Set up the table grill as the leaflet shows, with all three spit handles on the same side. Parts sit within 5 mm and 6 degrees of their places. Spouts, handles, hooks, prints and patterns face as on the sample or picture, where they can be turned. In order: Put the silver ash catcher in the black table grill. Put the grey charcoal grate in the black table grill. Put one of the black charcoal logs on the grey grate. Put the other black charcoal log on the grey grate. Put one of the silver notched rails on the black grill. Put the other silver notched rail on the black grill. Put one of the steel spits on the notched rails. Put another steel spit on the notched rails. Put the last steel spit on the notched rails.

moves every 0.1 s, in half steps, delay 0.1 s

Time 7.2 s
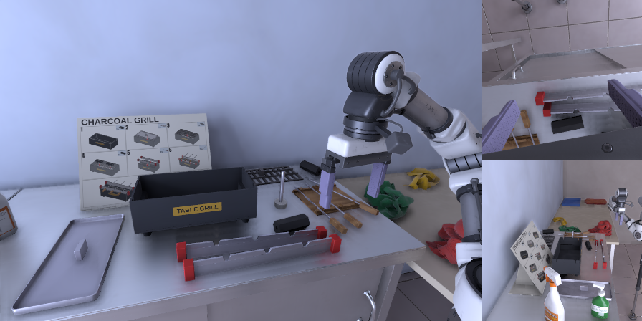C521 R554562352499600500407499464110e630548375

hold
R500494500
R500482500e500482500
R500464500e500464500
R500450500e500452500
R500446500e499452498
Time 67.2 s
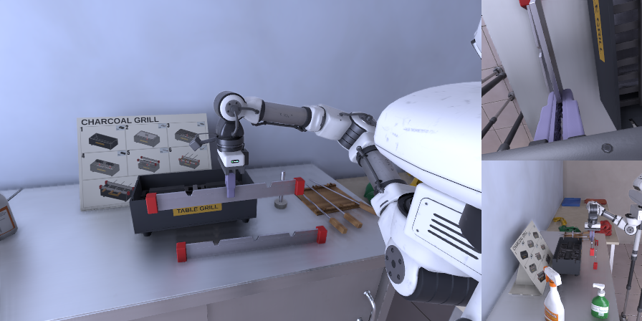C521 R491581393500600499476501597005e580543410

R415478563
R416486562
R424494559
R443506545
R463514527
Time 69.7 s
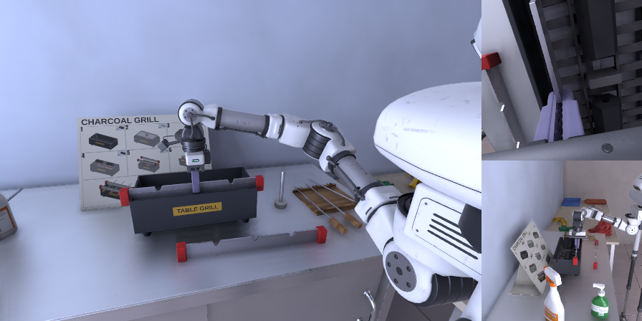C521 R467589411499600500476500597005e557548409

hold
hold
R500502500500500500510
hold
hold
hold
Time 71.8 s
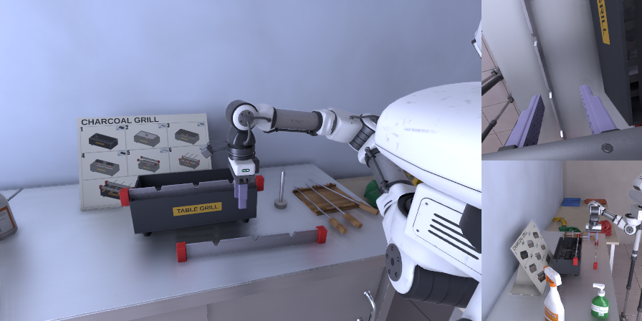C521 R502588390499600501481499598046e588544410

R546578471e540542507
R527568483
R512552493
R503528498
R502510499
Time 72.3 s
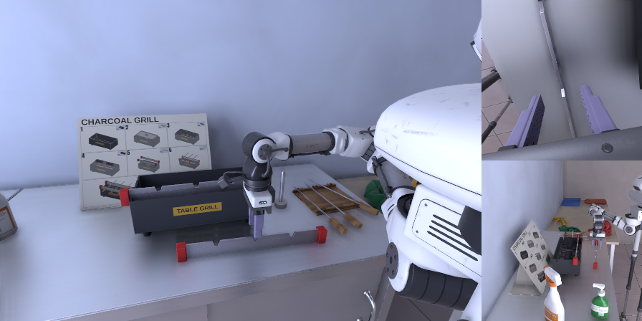C521 R511605385499600500481500598046e597552412

hold
hold
R500520500
R501538502
R500542500
R500534500
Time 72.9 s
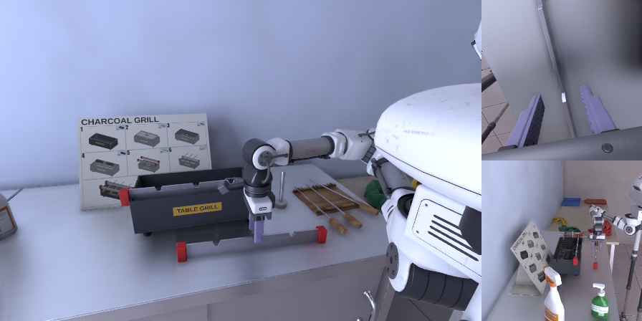C521 R511610385499600499481500598046e598555412

R500526500
R500520500
R500512500
hold
R500500500
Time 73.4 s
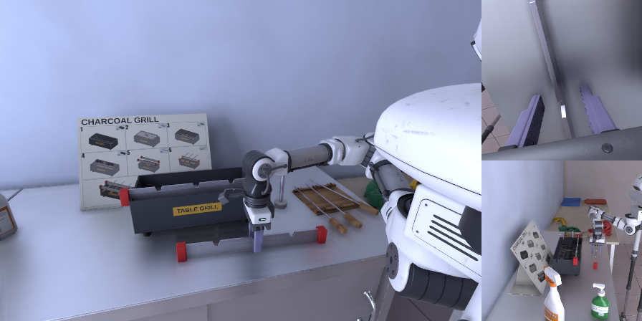C521 R511616385499600499481500598046e597557413

R500500500500500500460
R500500500500500500460
R500500500500500500460
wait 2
R500500500500500500466
hold
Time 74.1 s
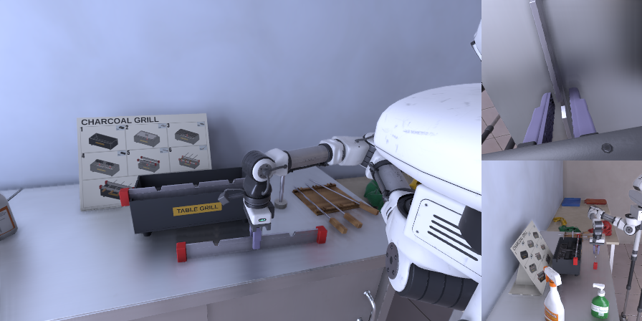C521 R511616385499600499481500598013e597557413

hold
hold
hold
R500480500
R498456501
R496426505
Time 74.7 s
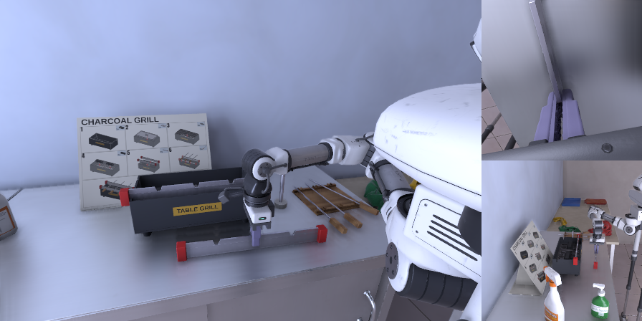C521 R511614385500600499481501598005e597557413

R493406508
R488396514
R480398520
R471404531
R461410541
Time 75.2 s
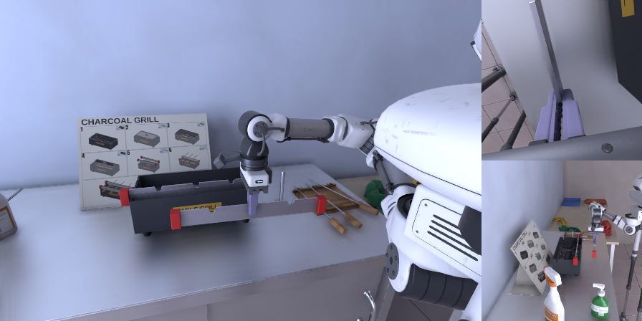C521 R507590389500600499481501598005e596547410

R451422551501500504500
R442436560502498506500
R437454569502498506500
R432468573501500504500
R427478576501500504500
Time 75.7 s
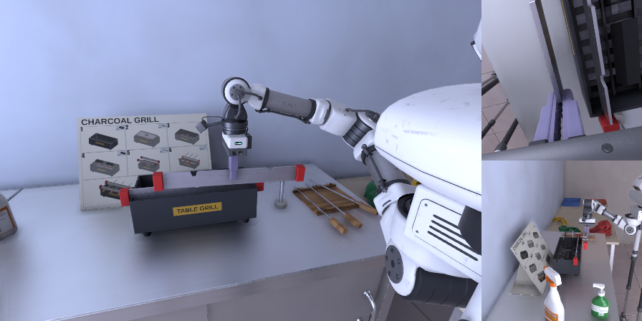C521 R493573404496600499479500598005e584541409

R426486578
R427492579502498503500
R428494578504498502500
R428500578
R428506578503500500500
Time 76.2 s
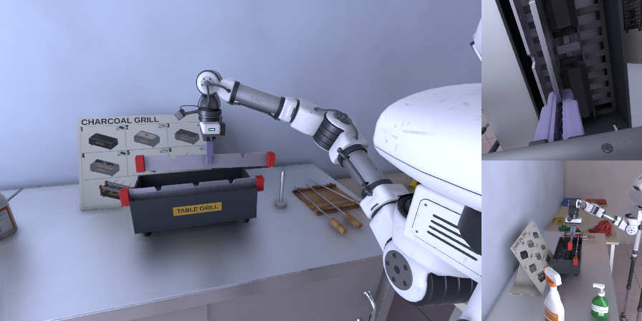C521 R474570424495600500478499597005e564542408

R434520572503498498500
R444534562501498494500
R463540540501500494500
R481538522499502496500
R496524508500500497500
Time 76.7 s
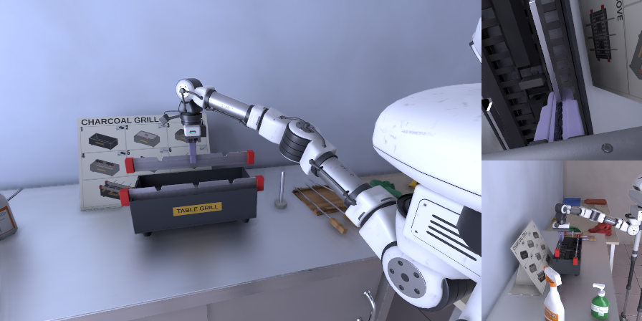C521 R460577439498600500477500597005e540547401

hold
hold
hold
R499508498
R499520498
R500524500
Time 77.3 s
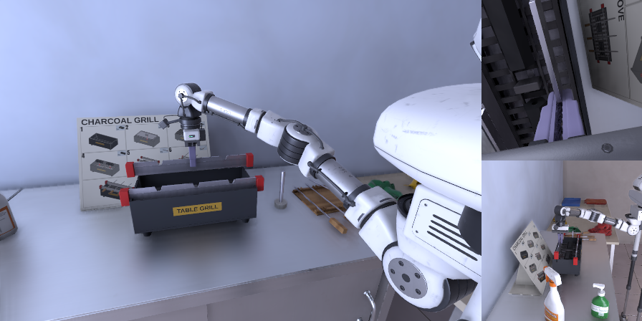C521 R460580440499600500477500597005e538549402

R500520500
R502516499
R502516499
R502514499
R500512500
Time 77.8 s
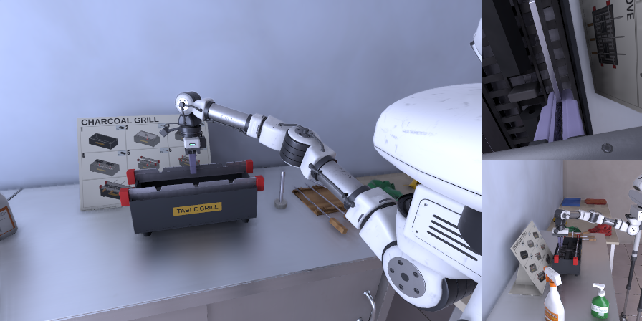C521 R460587440499600500477500597005e540552404

hold
R500500500
hold
hold
R500502500500500500510
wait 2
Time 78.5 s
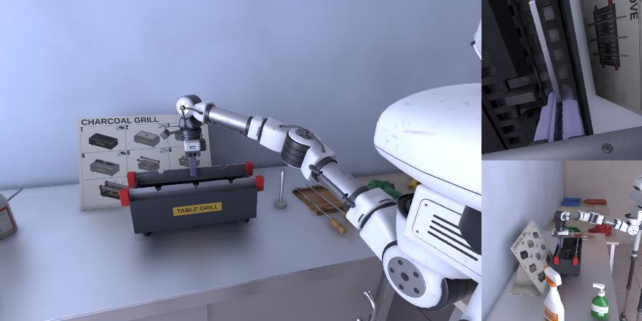C521 R460589440499600500477500597005e541553405

hold
hold
hold
R500474500500500500523
R503446500500502500500
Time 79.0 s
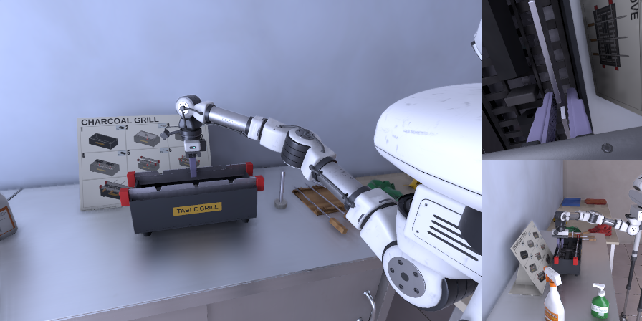C521 R460589440499600500477500597022e541553405

R516430501501504502500
R534436499502508503500
R564454500501516504500
R592470496501522504500
R608486497500524503500
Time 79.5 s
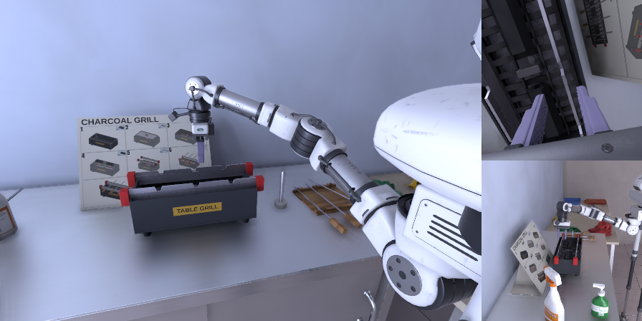C521 R470574439496600501485499599038e547545405

R611496495498526501500
R611504495497526500500
R612508494499526498500
R612510494499526498500
R612510494496526498500
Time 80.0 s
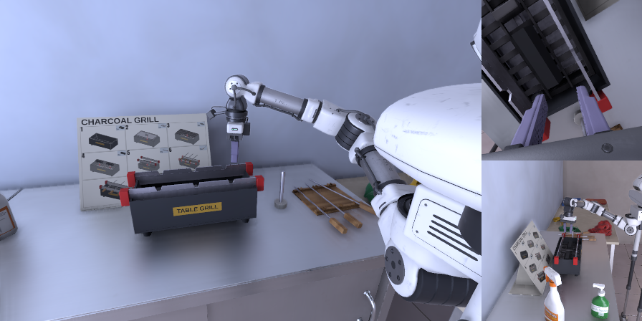C521 R498574438496600502508498600038e580543410

R612512497496526498500e603508488
R611512495498526497500e601510482
R611510495499526498500
R611508495499526498500
R611510495499526498500
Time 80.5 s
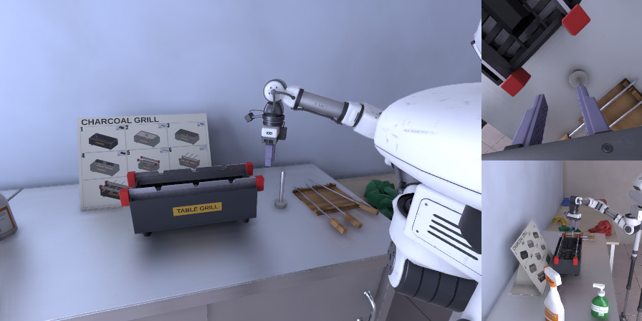C521 R528576437497600501531499595038e608544406

R611510495498526497500
R611510495498526497500
R611508495499526498500
R611510495499526498500
R609510496499526498500
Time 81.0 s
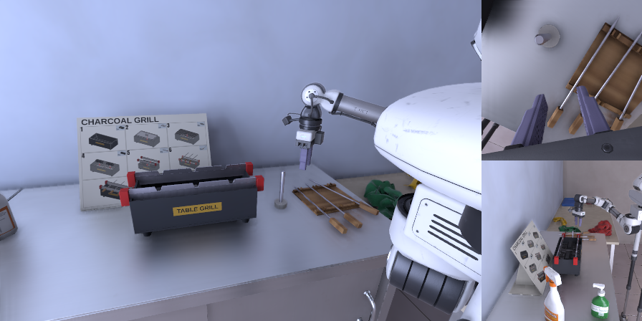C521 R557579436499600501553500585038e631546394

R608510495500524500500
R608510495500524500500
R611512495499526498500
R609516496499526498500e550490423
R604526495500524500500e546492424
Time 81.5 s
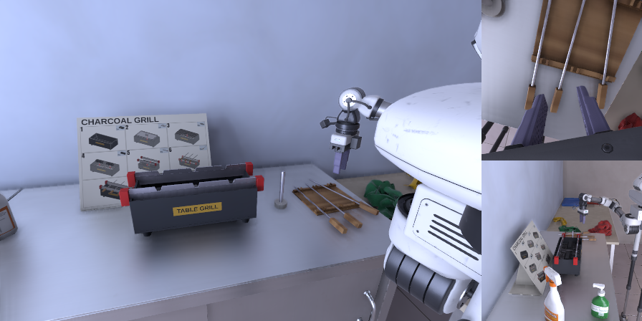C521 R586582435499600501571500570038e649550378

R600538493500524500500e543512433
R589558496500522500500e539534446
R578574497499518498500
R556584498500512500500
R536588498500508500500
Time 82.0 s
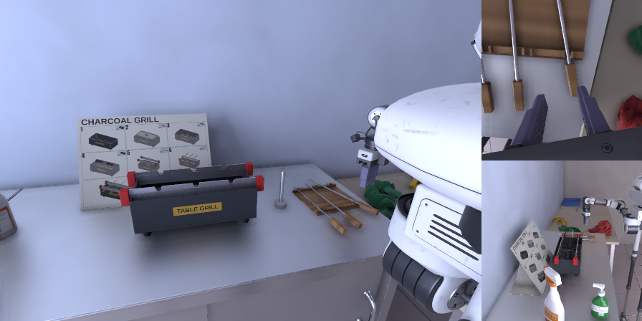C521 R610596434500600500583500555038e660554361

R519576498
R507556500500502500500
R502528499
R500510500
hold
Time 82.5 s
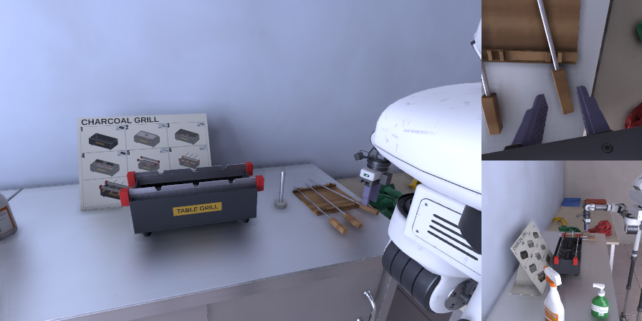C521 R613611434499600501585500553038e663563358

hold
R501514502
R501528502
R500530500
R500524500
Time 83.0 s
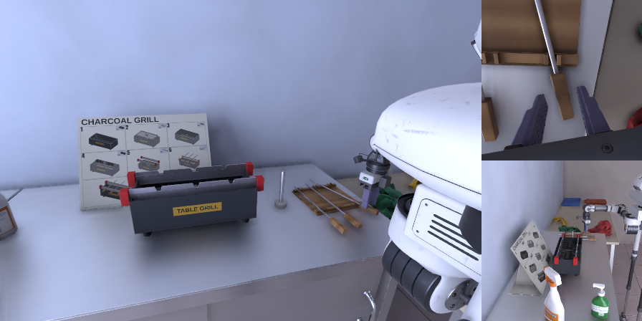C521 R614615434499600501585500553038e663564358

R500520500
R500516500
R500510500
hold
hold
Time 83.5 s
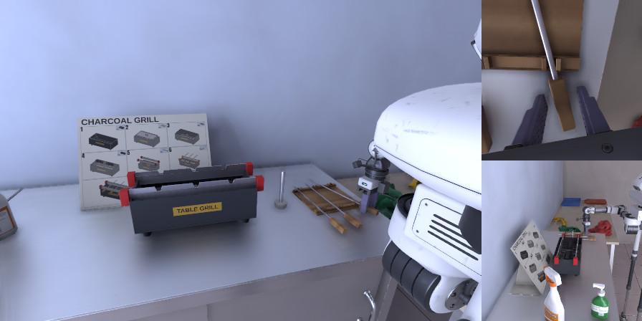C521 R614619434499600501585500553038e664567358

R500500500500500500462
hold
hold
hold
hold
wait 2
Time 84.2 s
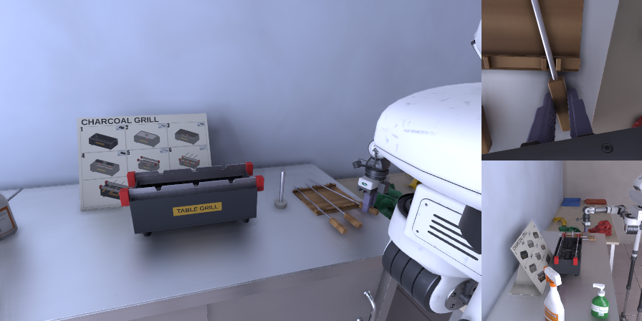C521 R614619434499600501585500553015e664567358

hold
R500476500
R497450500
R490420497
R481404494500502500500
R464396489
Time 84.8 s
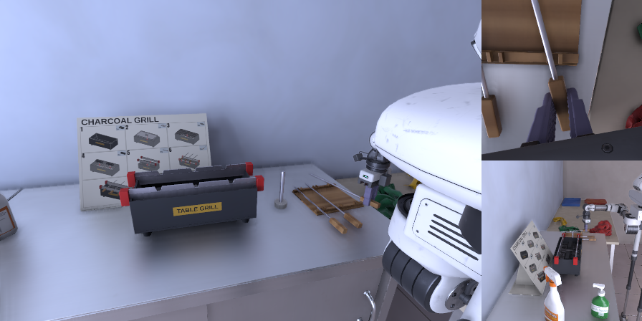C521 R613609434499600501585500553015e663562358

R448402487500504500500
R428416481500506500500
R413434477500508500500
R401454474500508500500
R394470471500508500500
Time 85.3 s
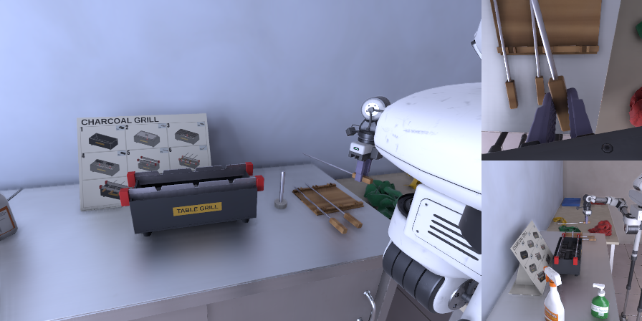C521 R597586429500600501587500549015e656547363

R390482469500508500500e462482553
R390490469498508501500e459498565
R389494471498508501500e451488561
R389494471500510500500e443476555
R389492471501510502500e439492565
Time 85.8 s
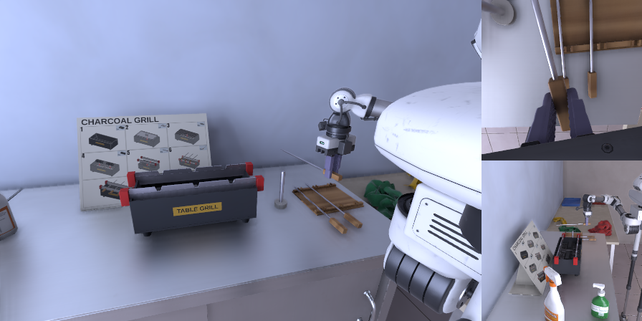C521 R568581421500600500591500542015e645541377

R389492471501508502500e432500570
R389494471498508501500e422506573
R389494471500508500500e416494562
R389494471501510502500e410498560
R390494469501510502500e405502556
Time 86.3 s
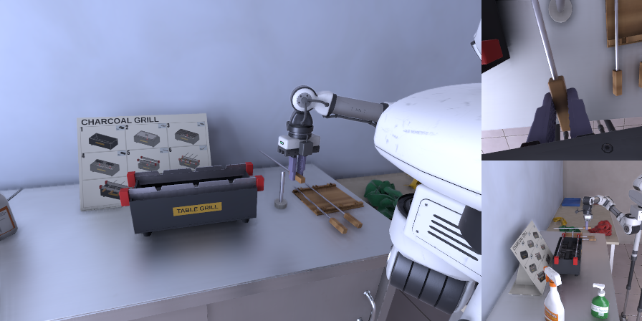C521 R539579413500600500594500535015e626539394

R389496471500508503500e400498547
R389496471500508503500e395506543
R391496471501508502500e393504534
R400502472500508500500
R419506478500506500500
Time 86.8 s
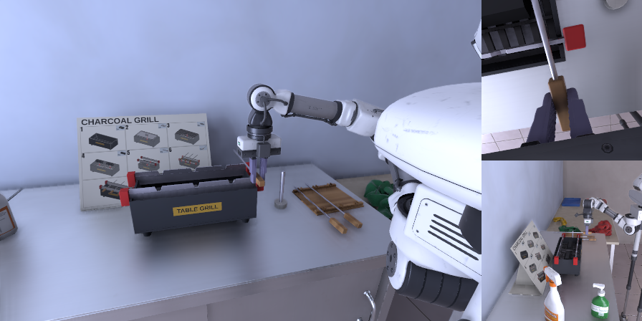C521 R510578405499600500596501527015e599540406

R444512485500504500500
R472508493
hold
R500500500501500502500
hold
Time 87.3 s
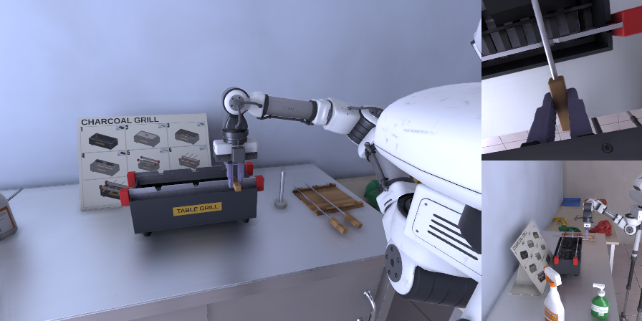C521 R497580402500600499597500523015e586538408

R500502500
R500512500500500497500
R500522500501498494500
R500526500501498494500
R500526500
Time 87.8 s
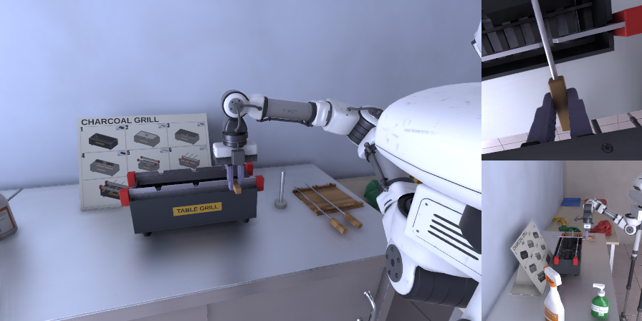C521 R497582402501600500597499524015e585538408

R500522500
R500518500
R496510501
R492504499
hold
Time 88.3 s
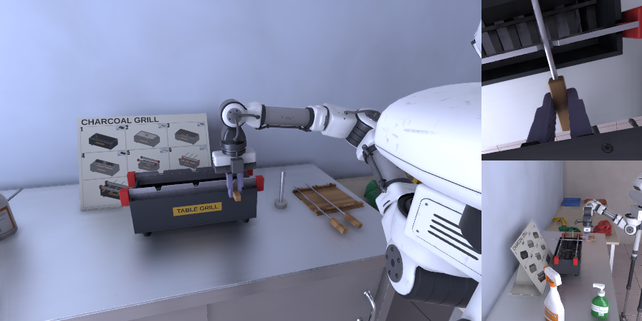C521 R497587402503600501597497524015e585540409

hold
hold
R496500498498498501513
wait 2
R499502498
hold
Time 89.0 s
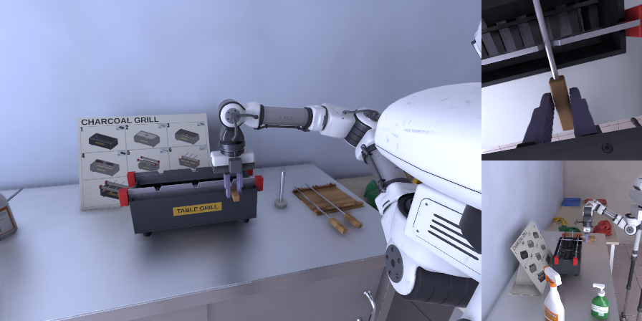C521 R496587401502600500597498523027e584540409

hold
hold
hold
R500472500498498501510
R503446500500500503500
R518438504500500507500
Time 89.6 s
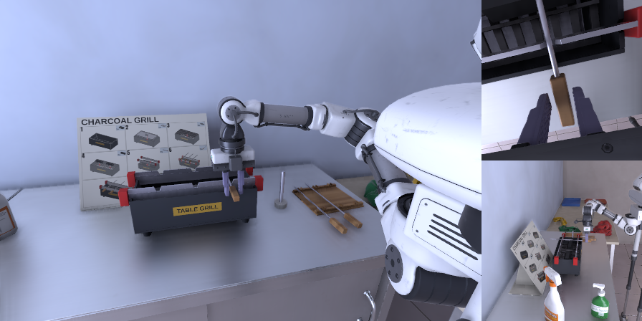C521 R496584401502600499597499524028e584540408

R539450506500498507500
R571476512e572508494
R594502515500498500500
R606522516500498497500
R606534516501498494500
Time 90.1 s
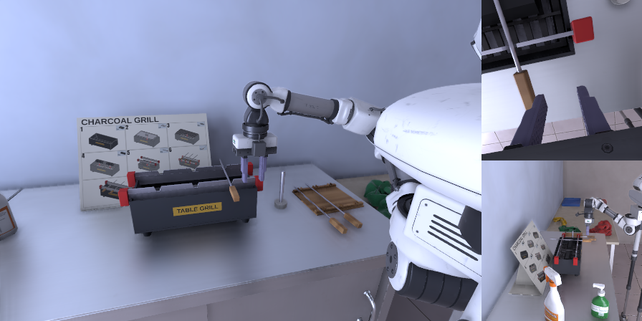C521 R512577404498600500597502526038e599539406

R605540514501498494500
R604544515499498496500
R604544515499498498500e596552471
R602544514e594550462
R601544515500498500500e595522440
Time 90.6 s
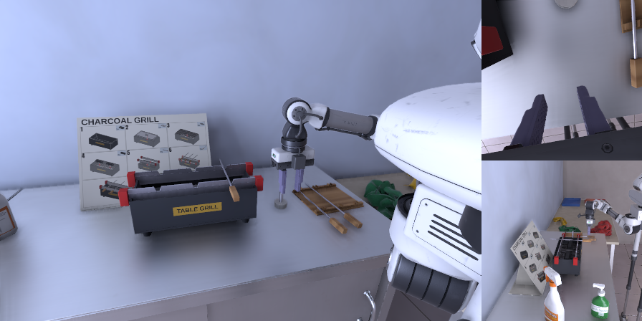C521 R540588408501600500596499527038e624549400

R601544515500496500500e590518430
R602544514e585528430
R602546514500498500500e578518420
R602544517500498500500e571514415
R601542515500498500500e563530421
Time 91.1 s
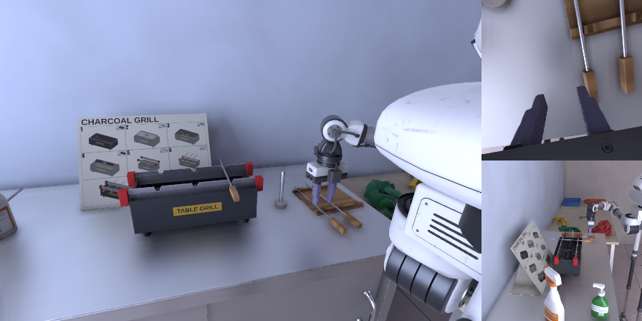C521 R567600412500600501596500529038e648556382

R598542515500498500500e556546428
R591542512500498500500e545550437
R573532511500498500500e533538448
R553522508
R528512504
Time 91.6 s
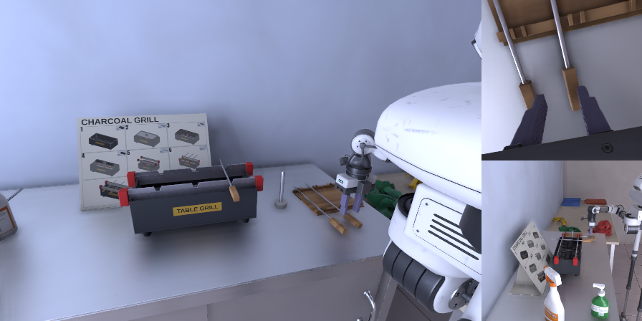C521 R589610416499600501595501531038e662566364

hold
hold
hold
hold
R500516500
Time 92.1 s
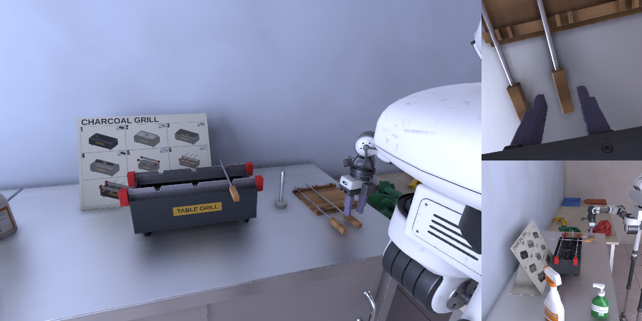C521 R592611416500600501595500531038e663567361

R501530502
R500532500
R500526500501498502500
R500520500
R500516500500500500500
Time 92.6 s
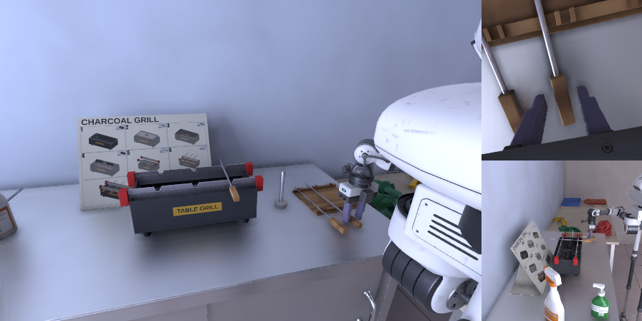C521 R592617416499600501595501532038e663570361

R500510500
hold
hold
R500500500500500500462
hold
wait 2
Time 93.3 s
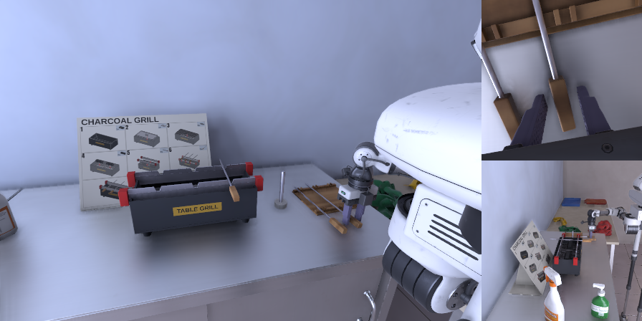C521 R592619416499600501595500532038e663572361

hold
hold
hold
hold
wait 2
R500478500
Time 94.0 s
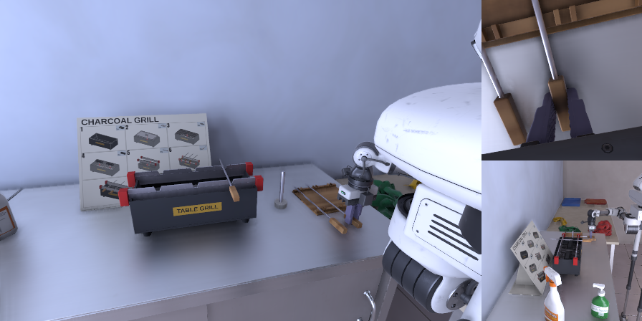C521 R592619416499600501595500532016e663572361

R497452500
R493424498
R488408497e486420498
R475398496e478406501
R464398495500502500500
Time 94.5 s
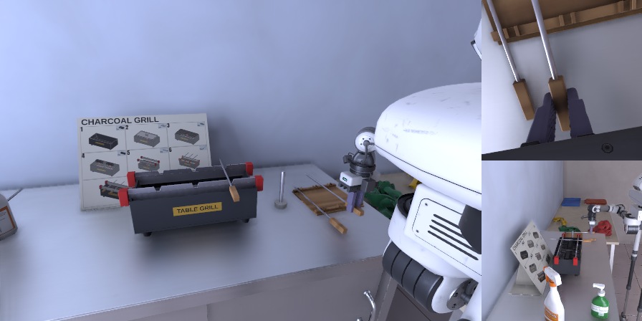C521 R590605416499600501595500532016e662562361

R446408491
R430420490500502500500
R413438487e452456556
R404454484500502500500e445464563
R395474483
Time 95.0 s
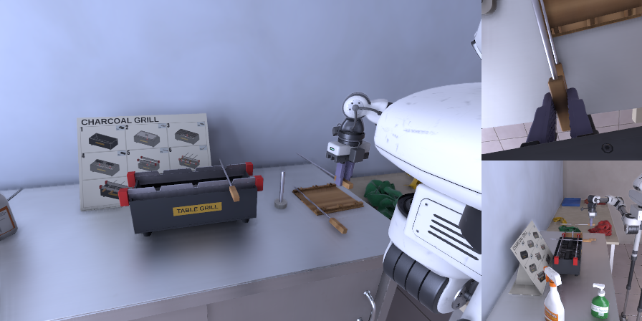C521 R575582413500600501595500530016e652544369

R392486483501502502500e432470563
R390494482501502502500e427492576
R391498484500502503500e422504580
R391500484500502503500e415496570
R391498481e407502569
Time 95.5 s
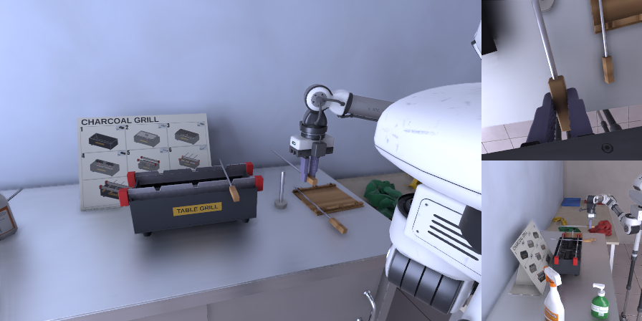C521 R546578408499600500596500529016e633539388

R390498479500502500500e400504564
R390498482e394512561
R391498484501502502500e394506549
R390498482501502502500e397492532
R391498481501504502500e391502528
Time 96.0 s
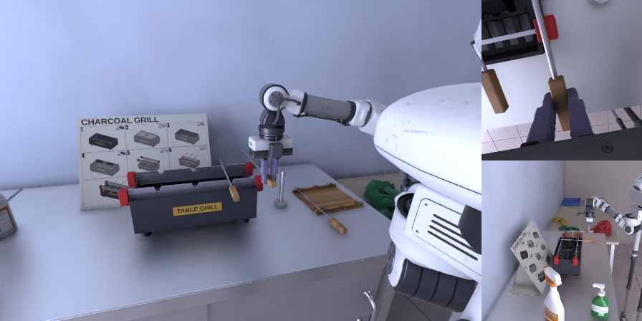C521 R517577403499600499596501527016e606540404

R390498482e387514526
R390500482e389508515
R391500481500502500500e393496500
R394502481
R402506485501502502500
